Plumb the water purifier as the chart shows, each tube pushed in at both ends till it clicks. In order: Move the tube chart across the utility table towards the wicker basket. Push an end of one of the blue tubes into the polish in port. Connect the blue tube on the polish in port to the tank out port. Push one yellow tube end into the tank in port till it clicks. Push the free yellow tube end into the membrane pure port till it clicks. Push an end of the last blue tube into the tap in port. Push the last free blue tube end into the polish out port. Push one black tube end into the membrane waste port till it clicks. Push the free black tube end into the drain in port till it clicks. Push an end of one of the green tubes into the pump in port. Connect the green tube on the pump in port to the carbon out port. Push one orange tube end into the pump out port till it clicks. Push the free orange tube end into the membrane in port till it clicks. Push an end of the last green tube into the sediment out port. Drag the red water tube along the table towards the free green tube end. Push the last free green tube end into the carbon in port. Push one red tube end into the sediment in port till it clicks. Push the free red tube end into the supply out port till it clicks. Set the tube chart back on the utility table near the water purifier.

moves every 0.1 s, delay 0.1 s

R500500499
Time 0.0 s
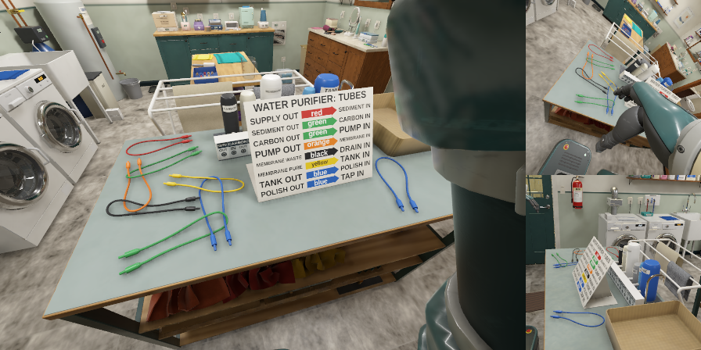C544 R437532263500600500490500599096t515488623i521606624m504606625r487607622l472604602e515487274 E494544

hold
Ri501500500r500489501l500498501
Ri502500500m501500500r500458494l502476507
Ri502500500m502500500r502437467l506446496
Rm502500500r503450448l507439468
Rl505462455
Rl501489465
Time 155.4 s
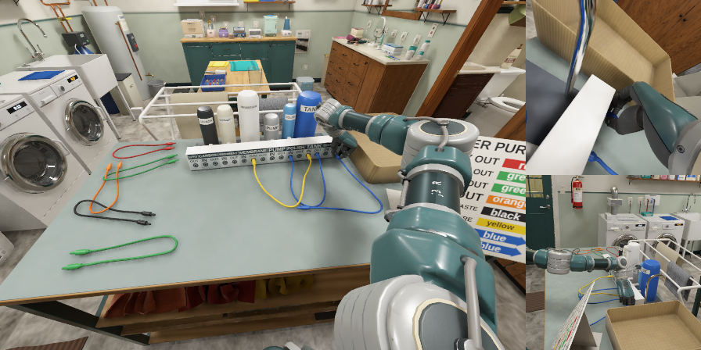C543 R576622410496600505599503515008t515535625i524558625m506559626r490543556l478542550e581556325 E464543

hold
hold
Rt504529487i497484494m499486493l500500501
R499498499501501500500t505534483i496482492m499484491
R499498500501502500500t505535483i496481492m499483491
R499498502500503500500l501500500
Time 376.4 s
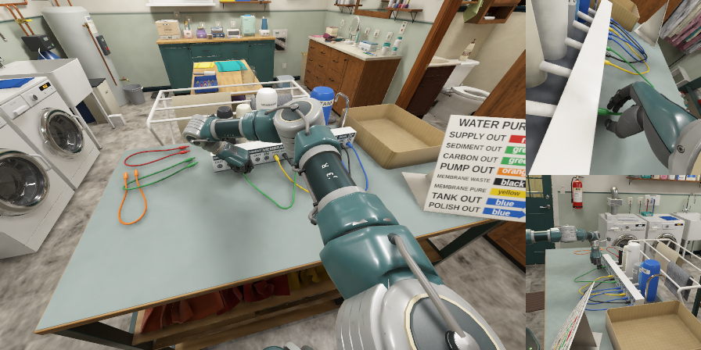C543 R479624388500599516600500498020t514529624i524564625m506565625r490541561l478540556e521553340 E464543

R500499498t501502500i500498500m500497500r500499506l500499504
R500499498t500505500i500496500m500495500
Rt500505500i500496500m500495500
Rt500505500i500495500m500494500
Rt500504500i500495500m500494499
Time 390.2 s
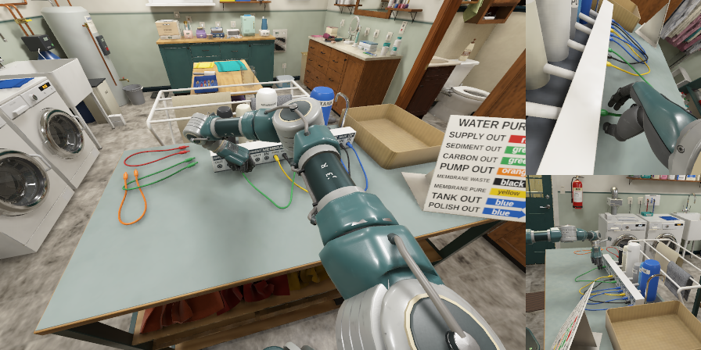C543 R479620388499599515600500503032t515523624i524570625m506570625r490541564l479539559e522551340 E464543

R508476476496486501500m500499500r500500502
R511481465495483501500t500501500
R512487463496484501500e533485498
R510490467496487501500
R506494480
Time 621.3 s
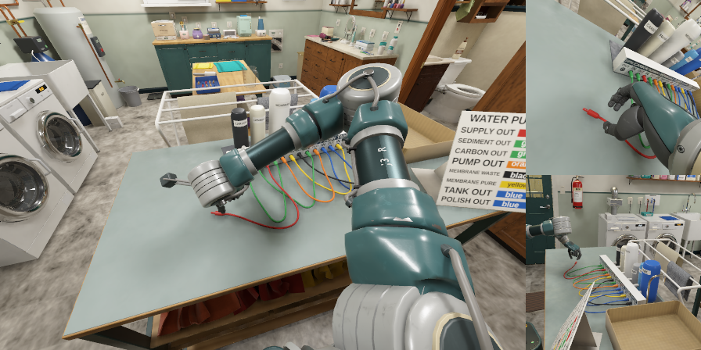C543 R469619342494600500509500600025t515527624i524567625m506567625r490540566l479539559e544538338 E464543

R486519501t500503500i500496500m500496500
R492517500t500501500i500499500m500499500
R498515499501500500500t500508498i500497499m500497499r500500498l500500499
R501513498t499500500i500501500m501500500r499500500l500500501
R500510499t500506499i500497500m500497499r500500499l500500499
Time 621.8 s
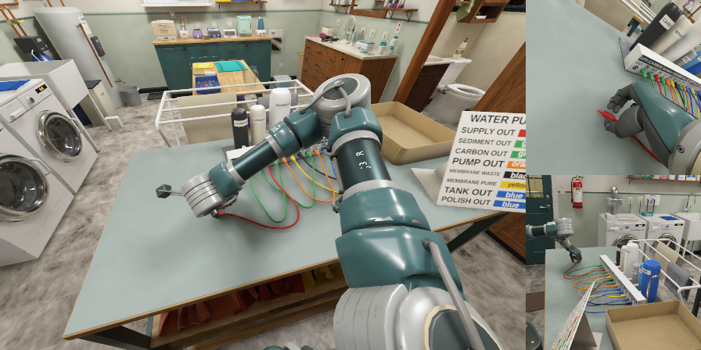C543 R466628343494600501509500600016t515533623i523563624m506563625r490540565l479539559e538543340 E464543

Rt500498501i500501501m500500501r500500501l500500501
Rt500502500i500499500m500500501
Rt501510498i499496499m500496499r500501498l500500498
Rt502517494i499492497m499492497r500500497l501500497
Rt502517494r500500497
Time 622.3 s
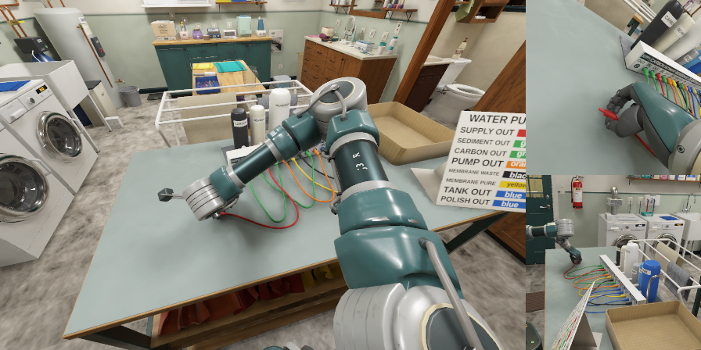C543 R466629343494600501509500600011t515535623i523561625m506561624r490541564l479539558e538544340 E464543

Ri499493498m500492498r500500497l501501497
Rr500500497
R500502498r500500497l500500498
Rr500500497l500500498
hold
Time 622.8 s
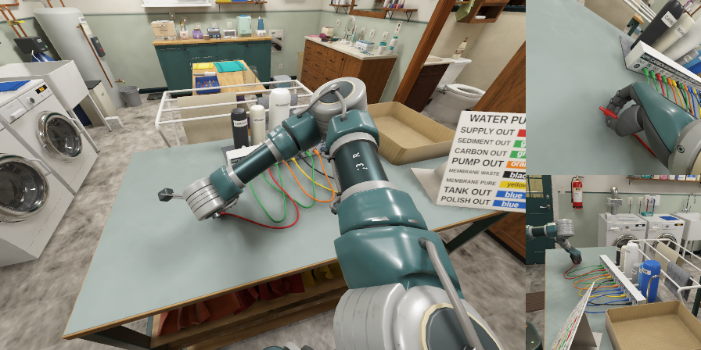C543 R466629343494600501509499600009t516536623i523560624m507559624r490540560l479540554e538544340 E464543

R500500498r500501497l500501498
R501487499499502500500e503491498
R503473500499507500500e507484497
R508466503500517501500t501515495i499492498m499492497r499501499l500501499e505484496
R513470506500526501500e503488497
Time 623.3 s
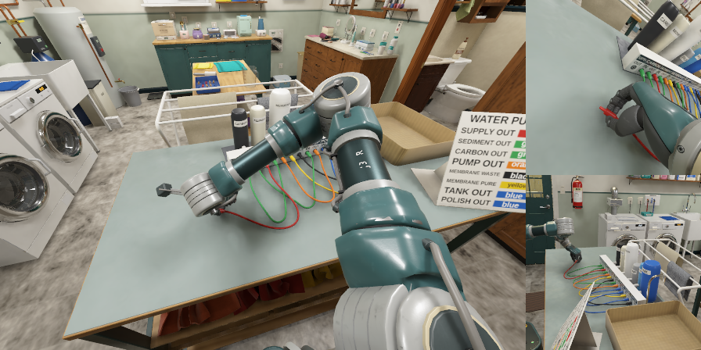C543 R467622344494600501516500599009t516536623i523561625m507559625r490541557l479541552e539539339 E464543

R516477511499531501500e502492498
R518484514499531500500t501516494m499491496r500502499
R520490516499531500500
R522495516499532501500
R522499517500532501500
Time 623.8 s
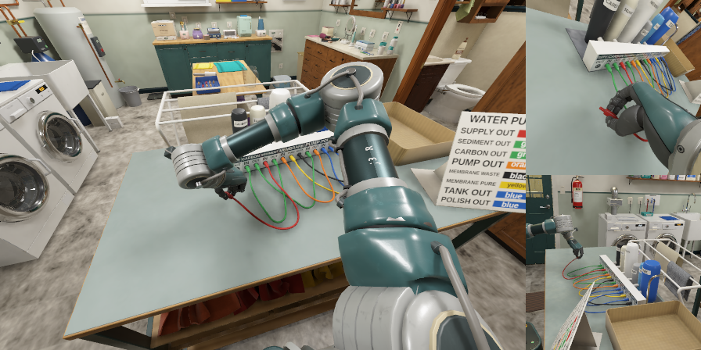C543 R477613352493600503569503572008t515536623i523560625m506559625r490543556l478542551e541538338 E464543

R522502517500530501500
R520504517500524500500
R518505514500517500500
R511503508500509500500
hold
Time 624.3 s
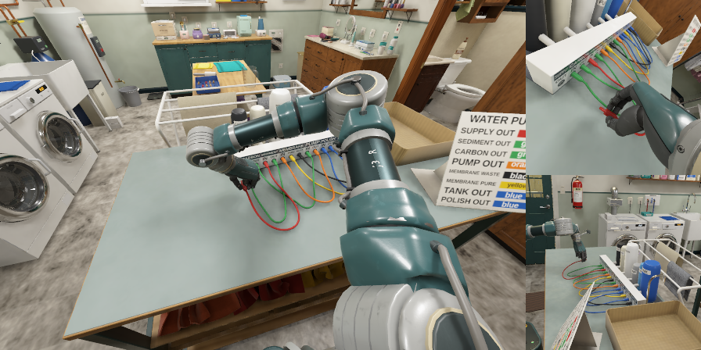C543 R487615360494600505591504541008t515536623i523560625m506559625r490543556l478542551e544541338 E464543

hold
hold
hold
hold
Rt500516494
hold
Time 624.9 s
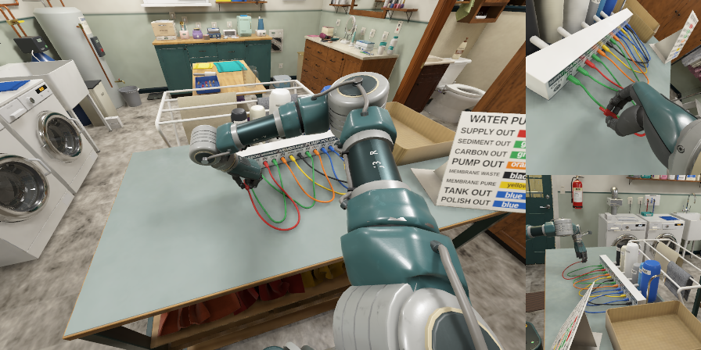C543 R487615360494600506591504541008t515536623i523560625m506559625r490543556l478542551e544541338 E464543

hold
hold
R495505511
R490512524
R487516532499500499500
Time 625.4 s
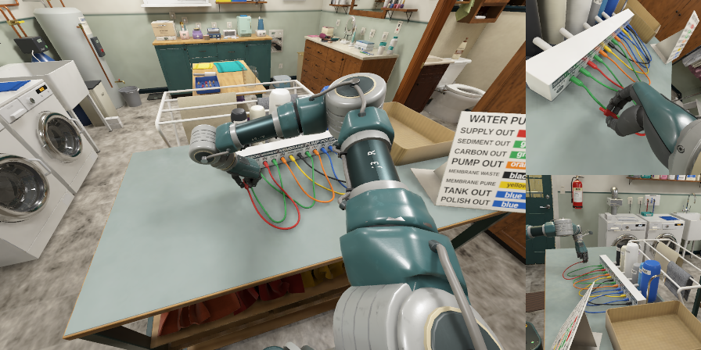C543 R485617365494600505591504541008t514536623i523560625m506559625r490543556l478542551e542542339 E464543

R486515532e477507503
R488511527
R491506521
R496503511
hold
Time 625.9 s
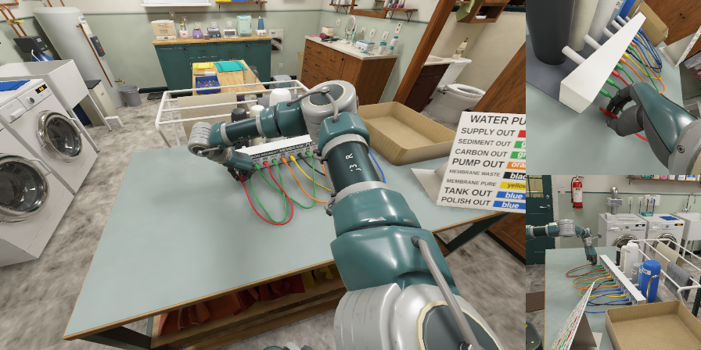C543 R480623378495600504591503541008t514536623i523560625m506559625r490543556l478542551e533545340 E464543

R500499499t503517494i499492497
hold
R499499500
R498500504
R496500508500501500500
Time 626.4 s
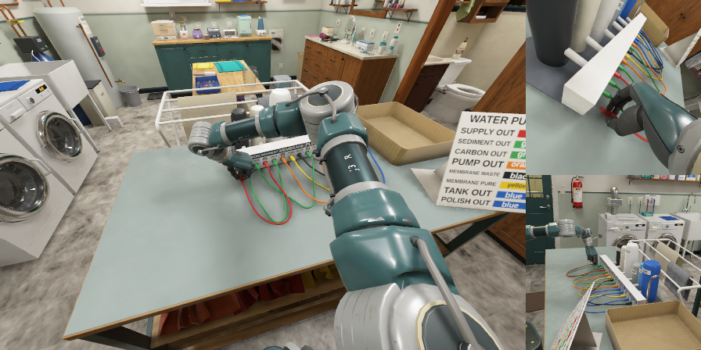C543 R479623379494600504591503541008t515536623i523560625m506559625r490543556l478542551e533545340 E464543

R496500509
R496500507
R497500505
R498499504500500500500
R499499502
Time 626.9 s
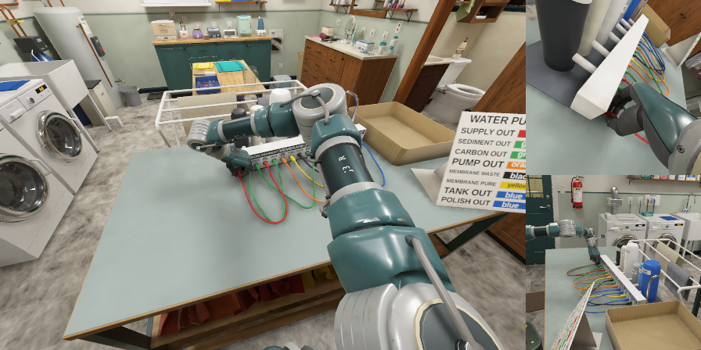C543 R478623383494600504592503540008t515536623i523560625m506559625r490543556l478542551e530546340 E464543

hold
hold
R499499500500501500500t503526489i498488496m500487494
Rt504530485i498485494m499485492
R499499501500502500500t505531485m499484492
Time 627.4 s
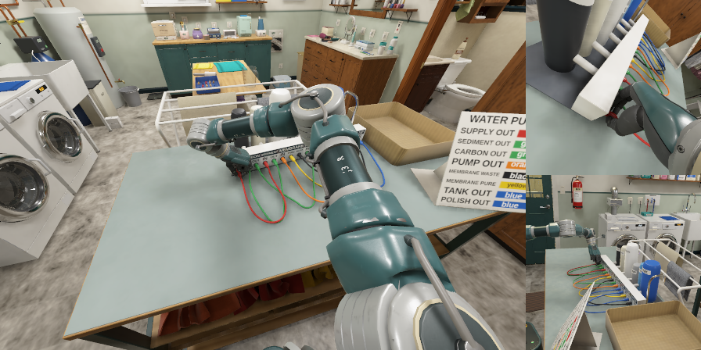C543 R478623384495600504592504539008t515537623i523560625m506559625r490543556l478542551e529547340 E464543

R498499502501503500500i498485494
R497499504501505500500
R497499506501505501500
R497499506501504501500
hold
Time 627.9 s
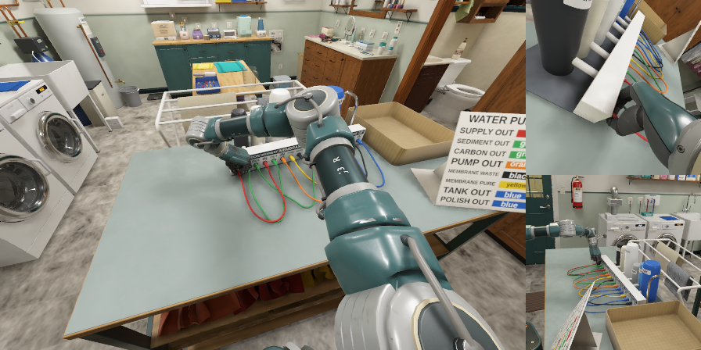C543 R477623386495600504594504533007t513537623i523559625m506559625r490543556l478542551e526548341 E464543

hold
R499499500t505524490i499489496m499487494
R500499498t502508497i500496499m500495498
Rt500499500i500501500m500501500
Ri499501500m500501500
R499499498500501500500t500499500i499502500m500502500
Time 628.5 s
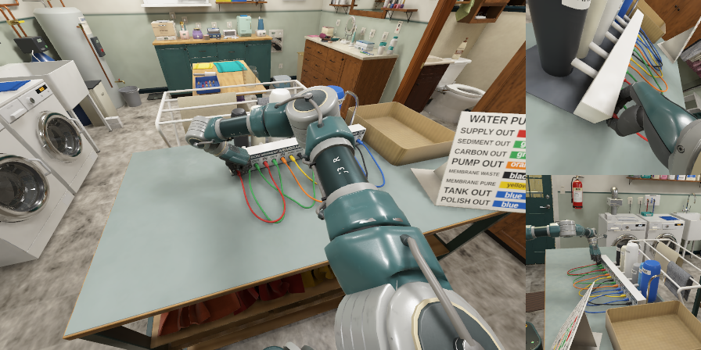C543 R477623385494600505595504532010t513535623i523560625m506560625r490543556l478542551e527547340 E464543

R500500496501503500500t500498500i500502500m500502500
R502501491503508499500t500497500i500503500m500503500
R504501485505514499500m500503500
R504501483506517499500t500497500i500501500m500502500r500499501l500499501
R503501485506517499500t501498500r500499502l500498504
